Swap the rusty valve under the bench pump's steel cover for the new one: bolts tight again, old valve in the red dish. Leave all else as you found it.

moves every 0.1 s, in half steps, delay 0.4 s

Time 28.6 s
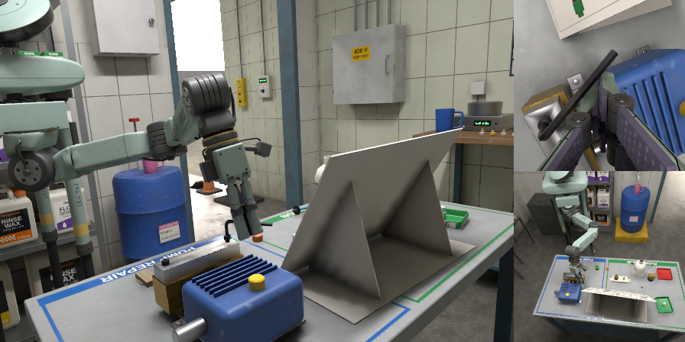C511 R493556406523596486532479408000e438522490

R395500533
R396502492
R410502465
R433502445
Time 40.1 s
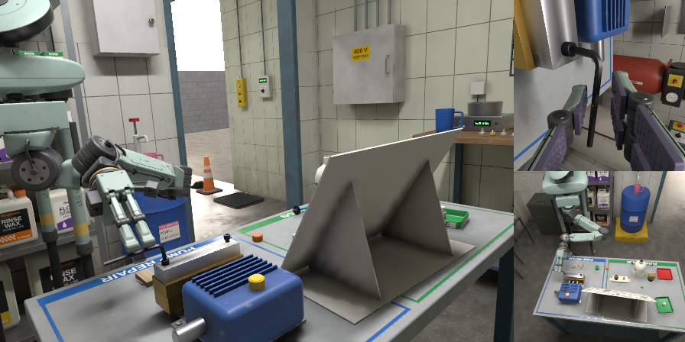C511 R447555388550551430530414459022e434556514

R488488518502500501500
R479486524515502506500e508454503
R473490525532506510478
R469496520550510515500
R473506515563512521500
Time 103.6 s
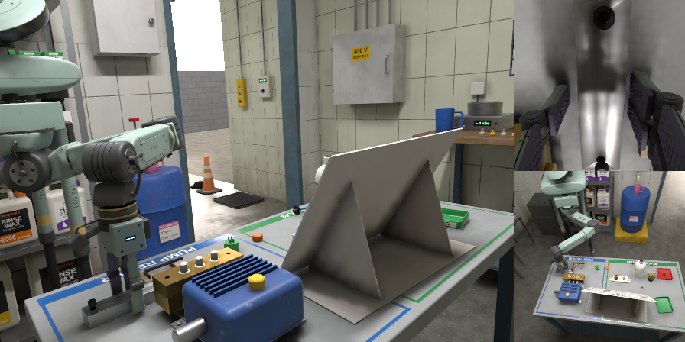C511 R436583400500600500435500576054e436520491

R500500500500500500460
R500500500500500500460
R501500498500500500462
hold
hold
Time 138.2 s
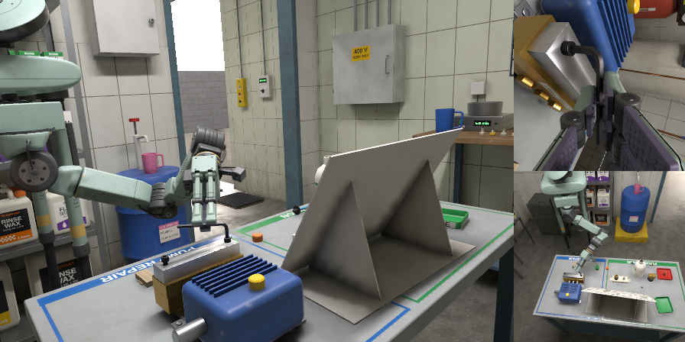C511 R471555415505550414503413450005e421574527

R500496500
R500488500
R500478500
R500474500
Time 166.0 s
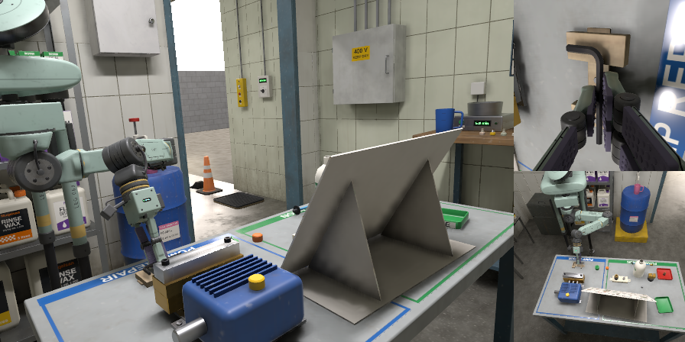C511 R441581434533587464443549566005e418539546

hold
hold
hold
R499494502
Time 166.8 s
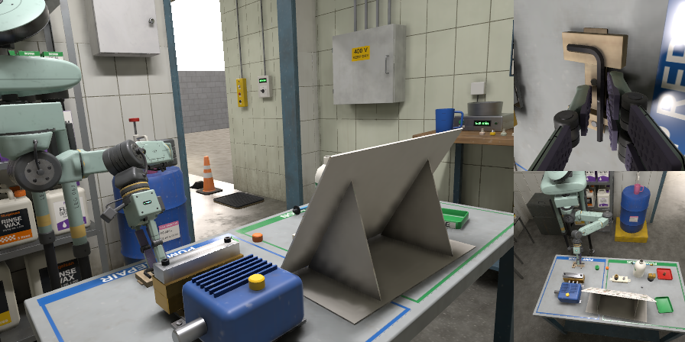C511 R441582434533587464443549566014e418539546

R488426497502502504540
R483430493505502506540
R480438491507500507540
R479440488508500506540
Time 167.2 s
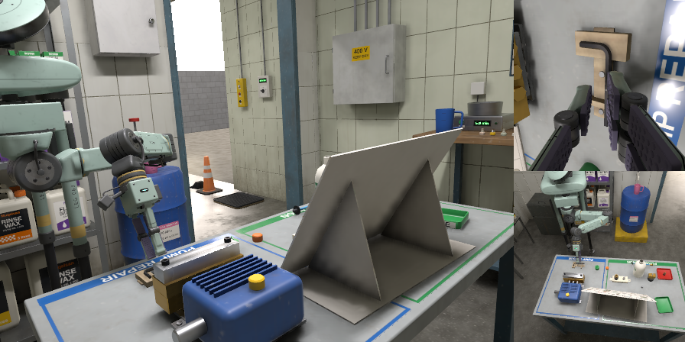C511 R439574435533587464443549566014e417536547

R477440487507500504540
R478446490505502506540
R480450491505502506537
R487462494504500505500
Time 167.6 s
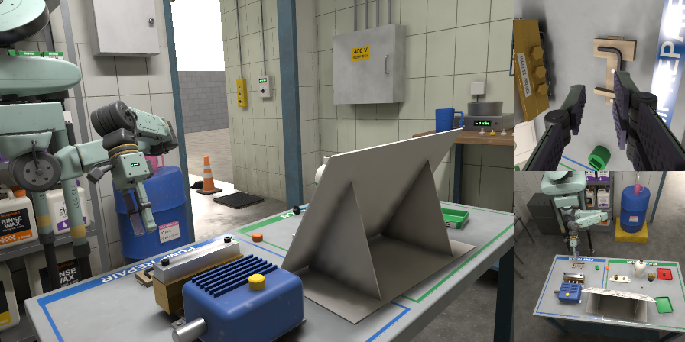C511 R436559434529590467441544568030e419526543

R492474494503500502500
R495490497
hold
R500500500
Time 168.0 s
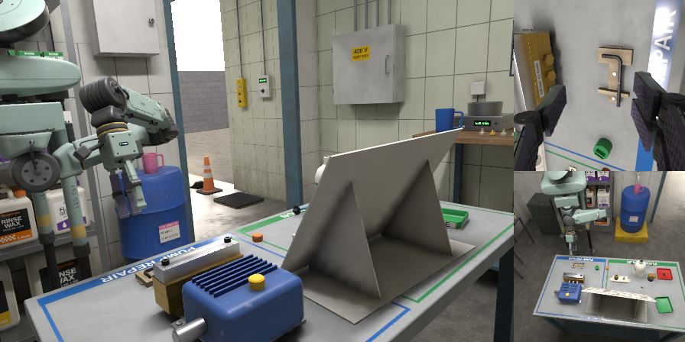C511 R431548432525592471440539570065e421517537

hold
hold
hold
hold
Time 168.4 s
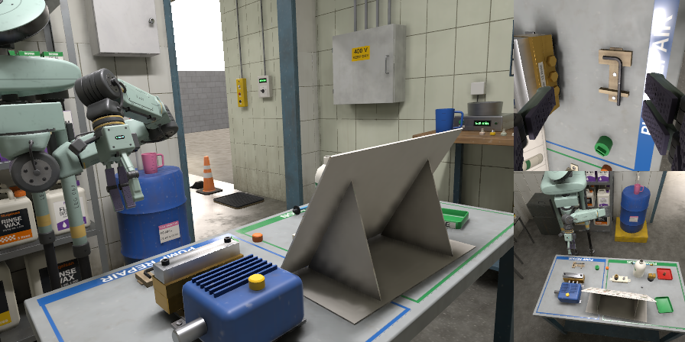C511 R431546431525593472440538571080e422514535

hold
hold
hold
hold
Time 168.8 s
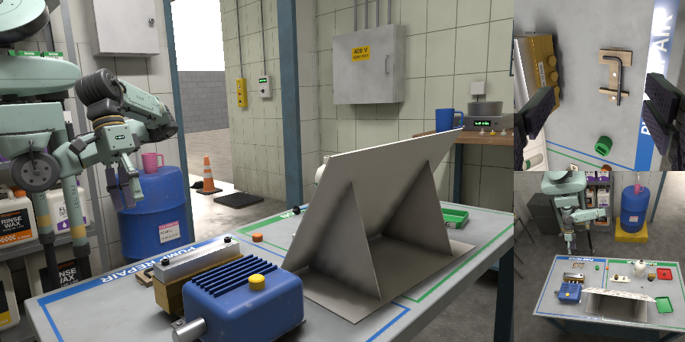C511 R431546431525593472440538571080e422514535

hold
hold
hold
hold
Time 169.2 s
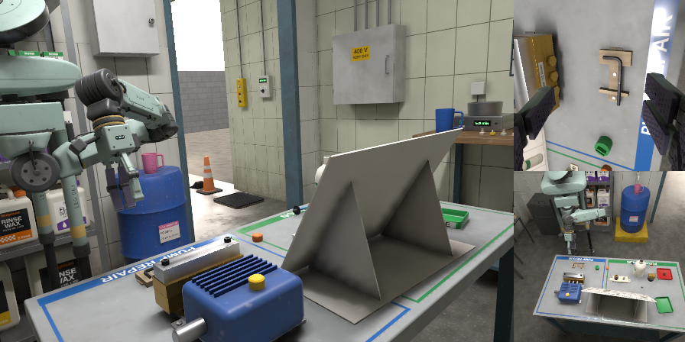C511 R431546431525593472440538571080e422514535

done
